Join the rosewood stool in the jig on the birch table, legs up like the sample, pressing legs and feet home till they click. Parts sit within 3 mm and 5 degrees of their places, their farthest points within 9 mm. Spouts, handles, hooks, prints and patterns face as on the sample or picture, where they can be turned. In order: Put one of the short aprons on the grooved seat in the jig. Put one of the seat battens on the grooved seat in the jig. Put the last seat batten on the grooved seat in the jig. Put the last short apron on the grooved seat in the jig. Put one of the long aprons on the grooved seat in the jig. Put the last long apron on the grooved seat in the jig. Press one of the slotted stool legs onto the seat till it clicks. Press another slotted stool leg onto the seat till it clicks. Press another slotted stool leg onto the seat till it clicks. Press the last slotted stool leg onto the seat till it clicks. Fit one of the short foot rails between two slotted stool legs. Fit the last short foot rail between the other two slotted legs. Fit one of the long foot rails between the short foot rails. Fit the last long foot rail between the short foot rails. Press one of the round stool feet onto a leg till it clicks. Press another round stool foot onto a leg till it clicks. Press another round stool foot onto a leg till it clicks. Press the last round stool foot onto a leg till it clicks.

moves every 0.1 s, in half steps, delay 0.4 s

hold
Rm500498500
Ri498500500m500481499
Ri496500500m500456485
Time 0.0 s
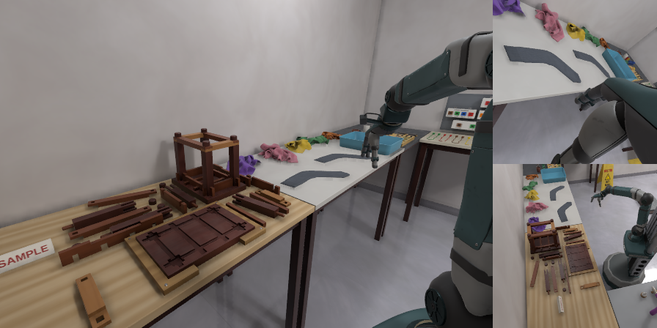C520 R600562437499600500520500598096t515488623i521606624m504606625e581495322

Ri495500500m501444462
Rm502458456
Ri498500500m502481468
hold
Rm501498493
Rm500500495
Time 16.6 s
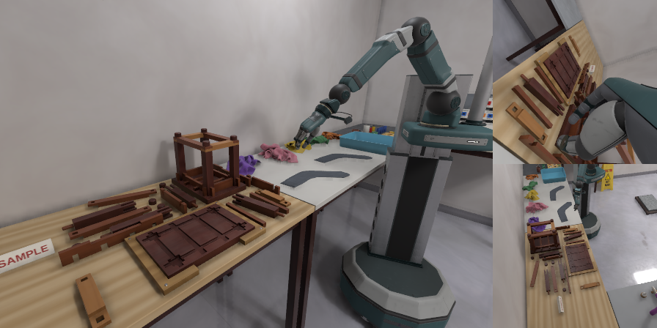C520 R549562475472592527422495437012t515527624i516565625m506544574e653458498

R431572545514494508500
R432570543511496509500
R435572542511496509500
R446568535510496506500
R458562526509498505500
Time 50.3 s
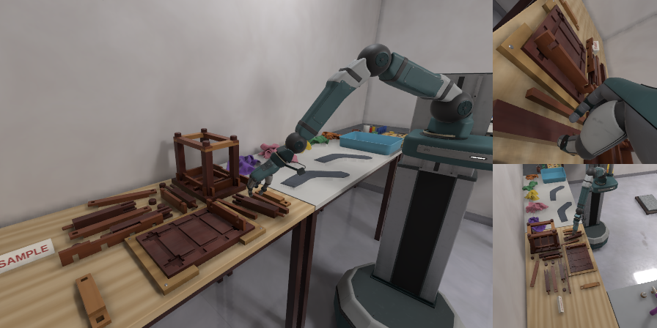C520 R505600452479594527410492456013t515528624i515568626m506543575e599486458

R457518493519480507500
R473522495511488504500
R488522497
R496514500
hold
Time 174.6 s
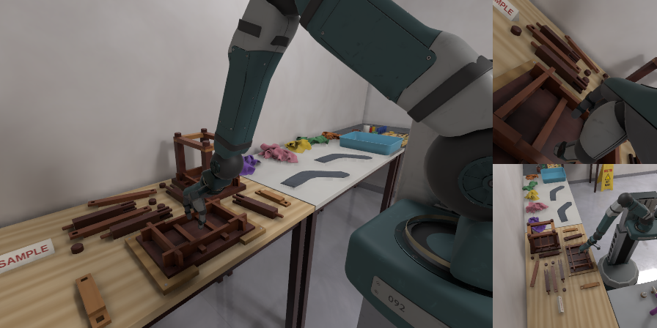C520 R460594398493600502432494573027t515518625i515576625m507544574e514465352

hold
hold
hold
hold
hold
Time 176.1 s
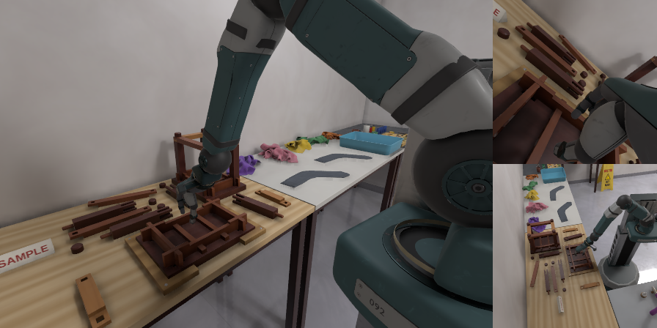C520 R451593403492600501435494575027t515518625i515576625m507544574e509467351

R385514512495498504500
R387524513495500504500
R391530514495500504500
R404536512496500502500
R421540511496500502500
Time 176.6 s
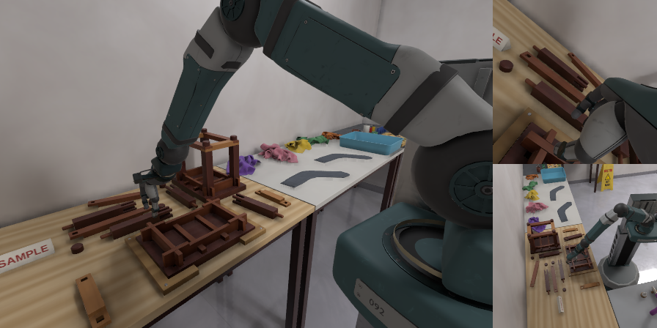C520 R422591407491599494432498573027t515518625i515576625m507544574e498478351

R452538506
R480530502501500503500
R496516500
hold
R500502500
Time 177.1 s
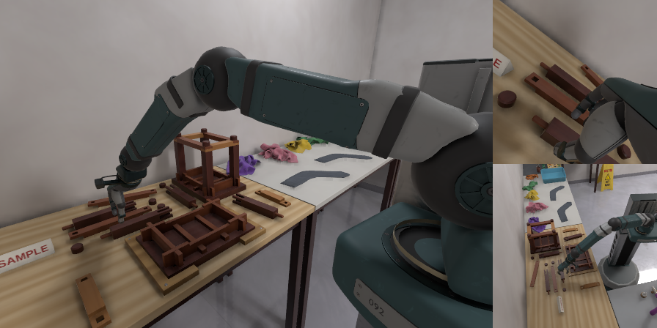C520 R397599410490599489432501573027t515518625i515576625m507544574e487503353

hold
hold
R500504500
R500510500
R500520500
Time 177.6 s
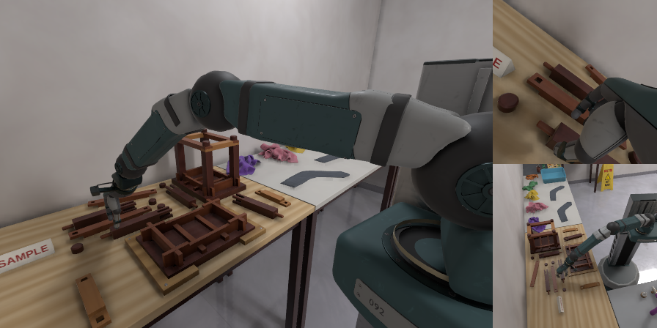C520 R394603410489599489432500573027t515518625i515576625m507544574e486509353

R500526500
R502532501
R502532501
R500524500
R500516500
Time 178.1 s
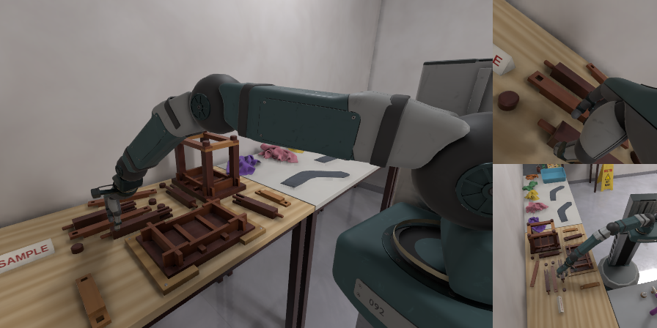C520 R394605410488599489432500573027t515518625i515576625m507544574e485510353

hold
hold
hold
Rt500506500i500496500
hold
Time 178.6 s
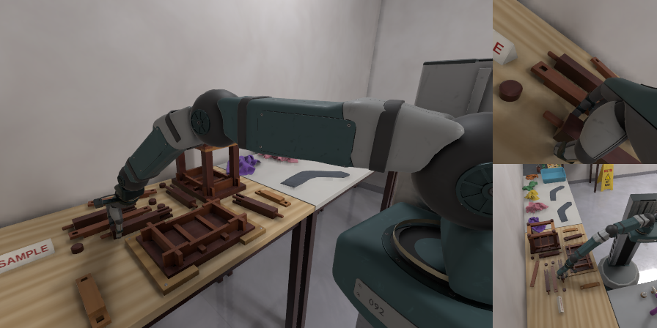C520 R394611410488599489432500573027t515518625i515576625m507544574e485516354

Rt500506500i500496500
Rt500505500i500496500
Ri500496500
Ri500496500
Ri500499500
Rt501507498i501495499m500500499
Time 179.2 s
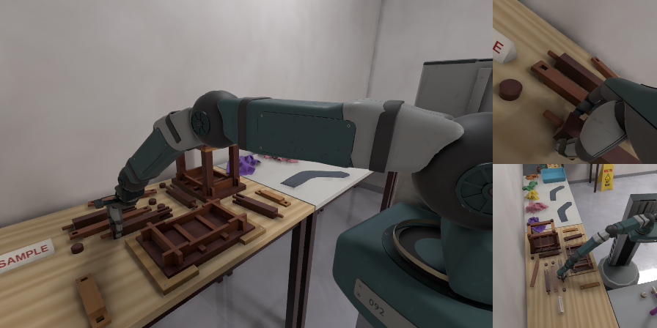C520 R394612410488599489432500573020t515523625i515572625m507544574e485516354

Rt501512497i501490498m500500497
Rt501513496i502488497
Rt501513497i502487497m500500497
Rm500500497
Rt500512497m500500497
Rm500500497
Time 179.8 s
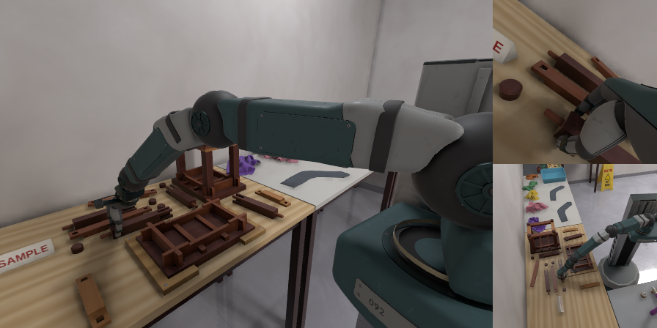C520 R394612410488599489432500573015t516527624i515569625m507544572e485516354

hold
R499496497m500500497
R499490497
R500476500
R502462501t501512497m500500497
R503444502501498498500
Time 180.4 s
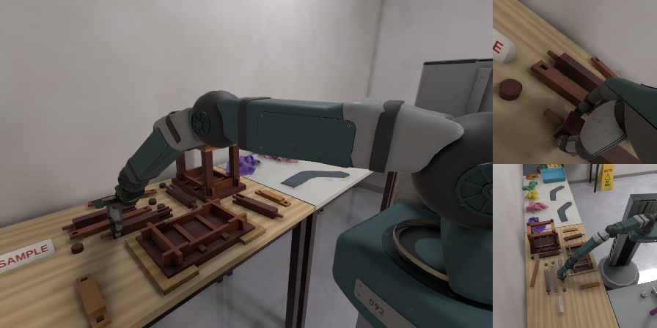C520 R394612410488599489432500573014t516527624i516569625m507544567e485516354

R507430504502496497500
R509418508505492496500
R513414513509488494500
R515412514510484492500
R516412516512482491500
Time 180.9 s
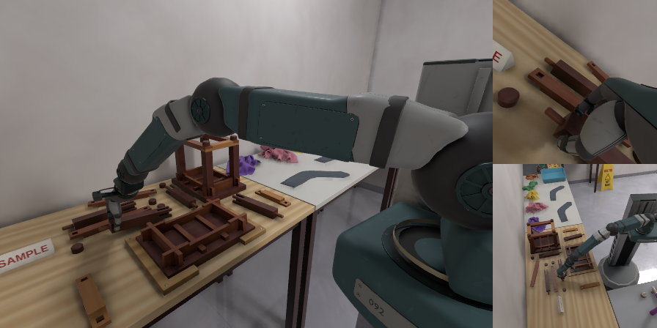C520 R394605411489599490431500573014t515527624i516569625m507544563e486510353

R517412515513480489500
R517412515513480489500
R513412513512480488500
R509414508511482490500
R507424504510484492500
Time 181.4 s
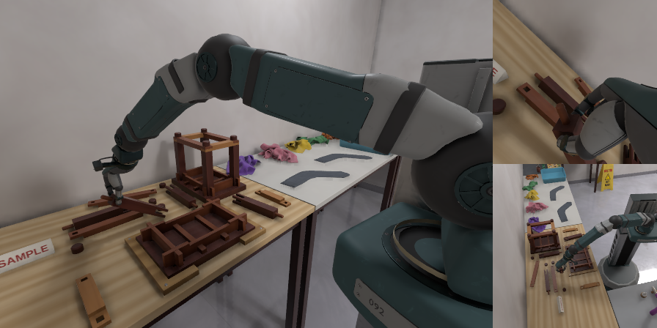C520 R398583414495600497424498565014t516527624i516569625m507544563e489494352

R503436502508488495500
R502452501505492496500
R500470500
R500482500
R500492500
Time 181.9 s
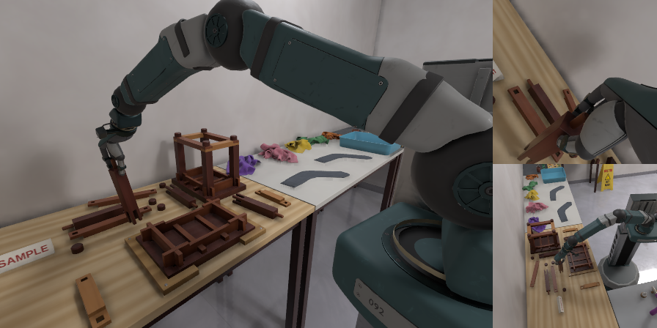C520 R401561417504600507414499551014t516527624i516569625m507544563e494483350

hold
hold
B499500500
B491500500
B476500500
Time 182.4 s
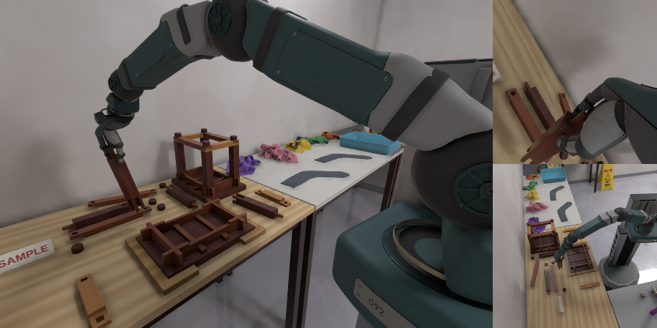C520 R401554417505599510412500548014t516527624i516569625m507544563e495481350

B459500502
B449500504
B447499504
B454499504
B467499502
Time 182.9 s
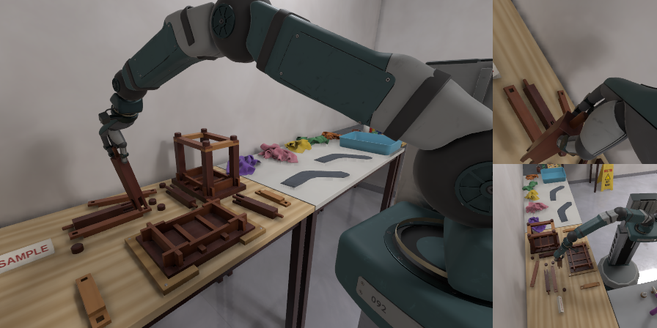C520 R404554420506599510413500549014t516527624i516569625m507544563e498481352

B484499500
hold
hold
hold
hold
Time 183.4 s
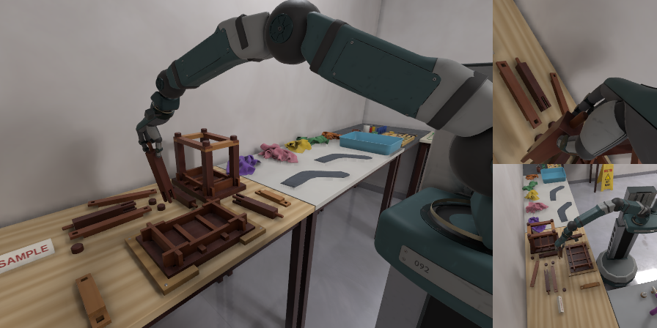C520 R425554432505599509412500548014t516527624i516569625m507544563e518481365

hold
Rt502512497i501487497m500501500
hold
hold
R501498498 B500500500
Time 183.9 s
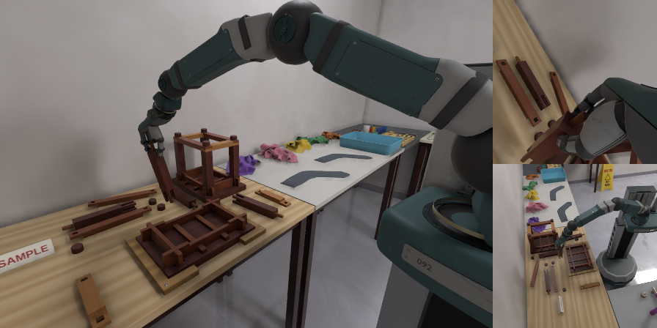C520 R425554432505599509412500548014t516527624i516569625m507544563e518481365

R503496495
R506494490499502502500
R510490483
R518486471496504502500
R523480458495508504500
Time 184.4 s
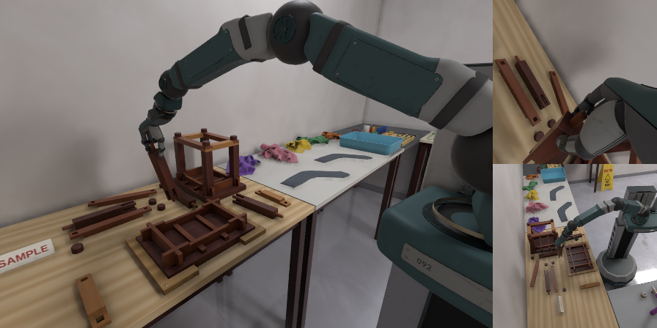C520 R425554432505599509412500548015t517527624i516569625m507545563e519481365

R530476446491510506500
R536472436490512508500
R541474429488514509500
R542476423488516509500
R544482419485516510500
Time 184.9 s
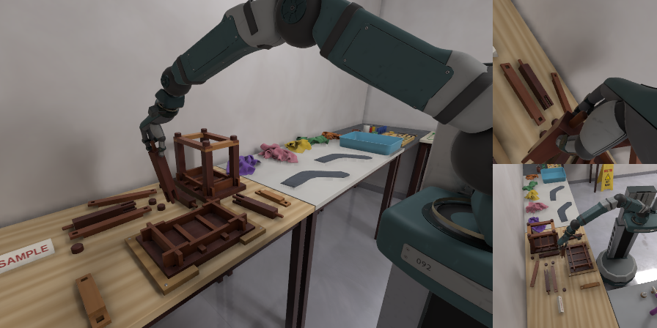C520 R428552426503600507414499551015t517527624i516569625m507545563e522473361

R545490417485516510500
R545498417485514510500
R544506419485514510500
R542512423486512508500t499512497
R538516429489510507500
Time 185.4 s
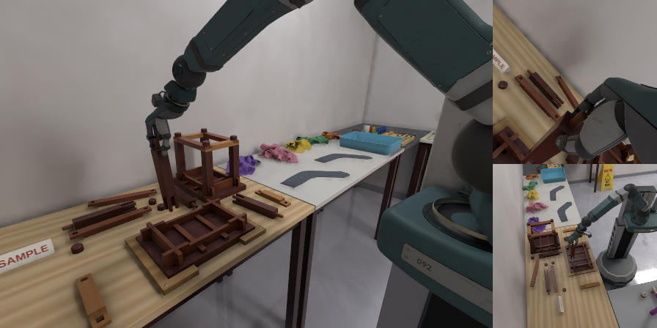C520 R438546408494600497421497561015t517527624i516569625m507545563e533456350

R532518440490506505500
R524520452493504503500
R517518468495502501500
R510516480497502501500
R503510490
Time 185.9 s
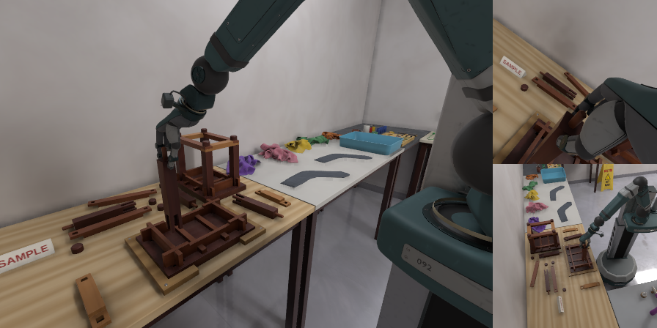C520 R449548387484598486429498571015t516527624i516569625m507545563e543447341

R500506496
hold
R500500500500500500500t502512497
R500500500
hold
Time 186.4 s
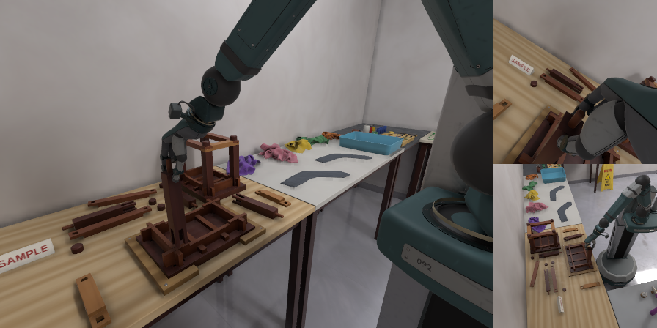C520 R453552379482597483431500572015t515527624i516569625m507545563e545445338

hold
R499500497
R499500497499502502500
R499502495498502503500
R497502493498502503500
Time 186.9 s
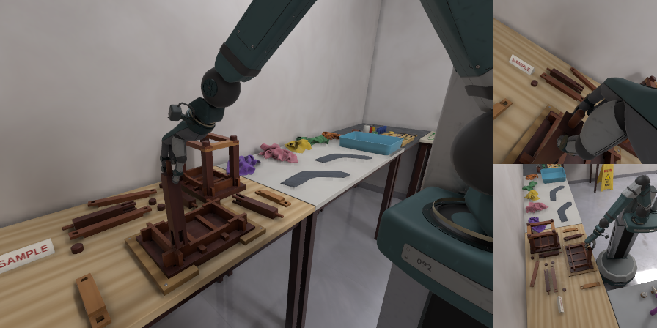C520 R453552379482597483431500572015t516527624i516569625m507545563e544445338

R497502493498502503500
R498500496
hold
hold
R500500500
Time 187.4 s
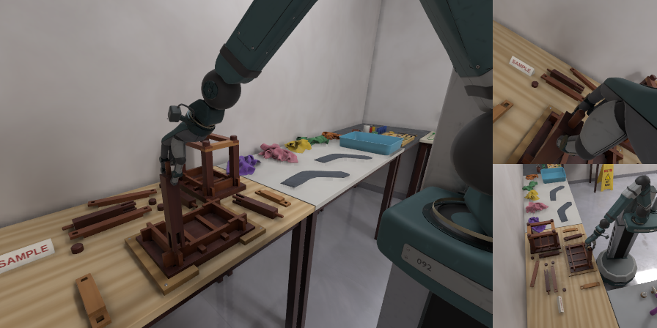C520 R453553378480596482432499573015t516527624i516569625m507545563e544446338

hold
R498500499
R498500499
R498500499
R498502499
hold
R500504500
R500506500
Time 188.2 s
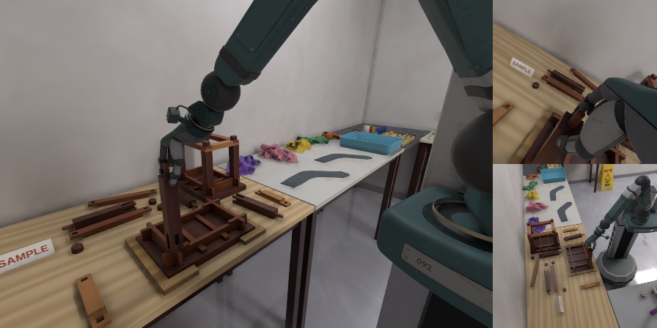C520 R452553378479596482432499573015t516527624i516569625m507545563e544446338

R500508500
R500506500
R500506500
hold
hold
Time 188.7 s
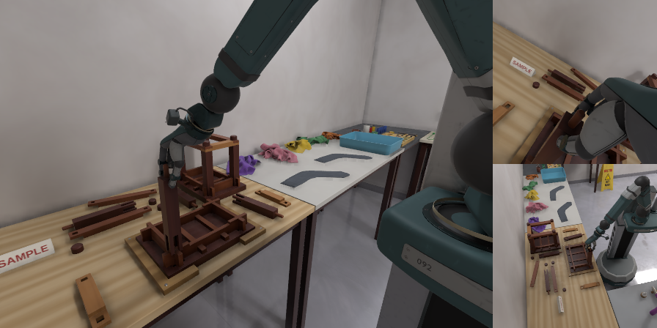C520 R452555378479596482432499573015t516527624i516569625m507545563e543446338

hold
R501502498
R501508498
R500516496
R499524495
R499526495
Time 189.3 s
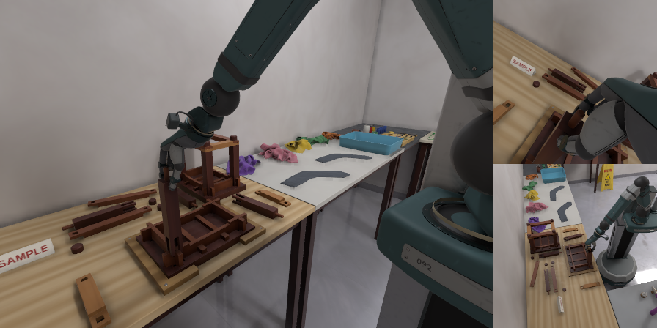C520 R452556378479596482432499573015t516527624i516569625m507545563e542447339

R500526496499500502500
R502522497
R499518497
R499516497
R501514498
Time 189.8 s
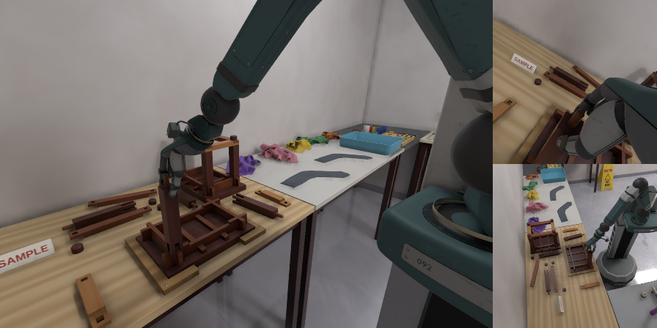C520 R451560377479596481432499573015t516527624i516569625m507545563e540448340

R500510500
R500504500
hold
hold
hold
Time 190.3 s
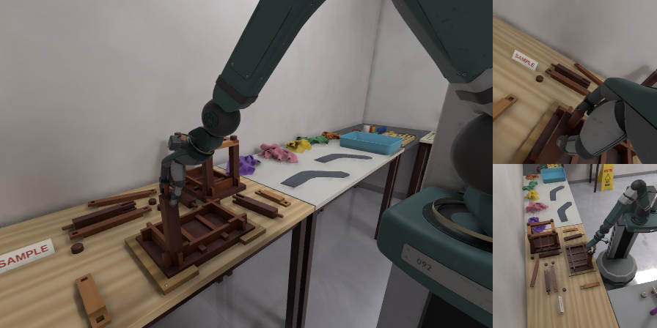C520 R451566376478596481432499573015t516527624i516569625m507545563e537450341

hold
Rt501509498i501490497
R500500500t500503499i500497499
Rt500499500i500501500
Rt500497500i500503500
Rt500495500i500505500
hold
Rt500496500i500502500m500499503
Rm500499506
Rt500498500
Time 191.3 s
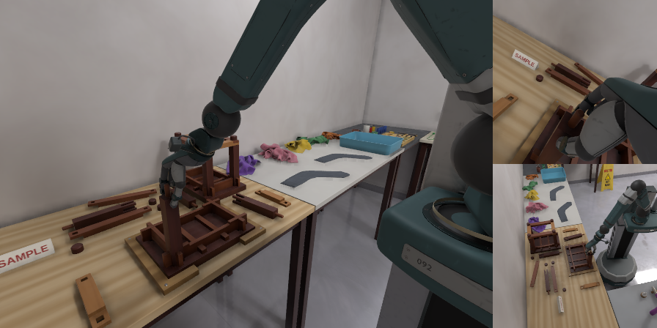C520 R452566376478596481432499573018t515525624i516571625m507545563e537450341

R500494500m500500506
R500490500m500500506
R500482500504496498500
R498480499508490495500
R497482498512482491500
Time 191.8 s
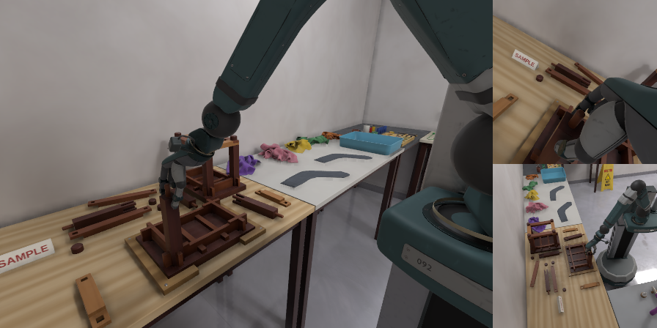C520 R451566376478596481432499573024t515520624i515574625m507544568e537450341

R495488497514476488500t500505500i500496500
R494490499517472487500i500491500
R494492499517472487500i500496500
R495492497517472487500t500504500i500497500
R495492497514474488500t500503500i500497500
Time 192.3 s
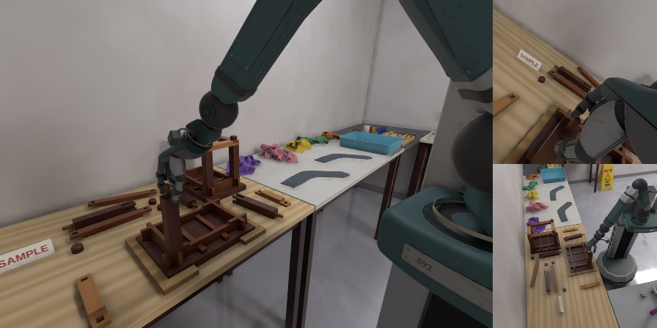C520 R451562376484598485426498567024t515520624i515574625m507544574e539449340

R497494498512480491500t500503500
R499496497509486494500i500498500
Rt500507499i500494499m500500498
R500498500501498498500t500501500i500499500m499500500
R500500500t500506499i500494499m500500499
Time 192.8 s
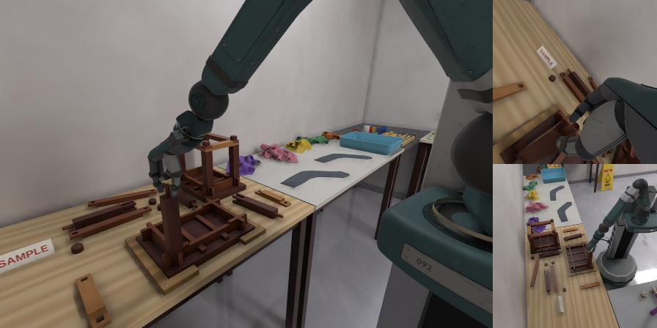C520 R451560376498600497412499547014t515526624i516567625m507544574e538449339

Rt500502501i500498501m500500502
hold
Rt500502501i500498501
Rt500505500i501495500
Rt500506500i501494500
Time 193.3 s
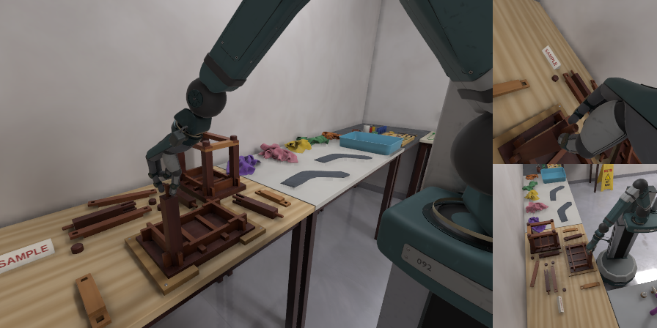C520 R451559376500600500409500542006t515531624i516562625m506544573e538449339

Rt500506500i501494500
Rt500505498i500495498m500500499
Rt500509496i501490496m500500497
Rt501514494i502487494
Rm500500497
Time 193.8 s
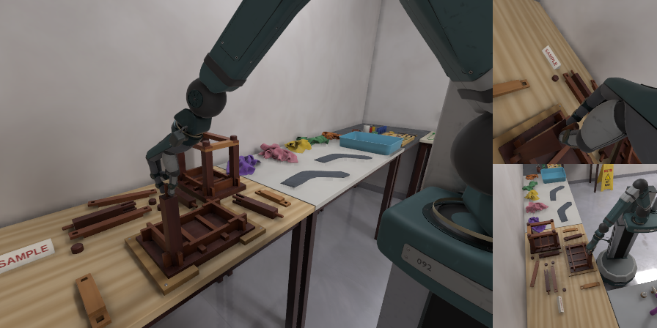C520 R451559376500600500409500542001t515535625i516558626m507544574e538449339

R500500500i502487495m500500497
R500502500m500500497
R500506500m500500497
R503512499
R503518499m500500497
R503524499
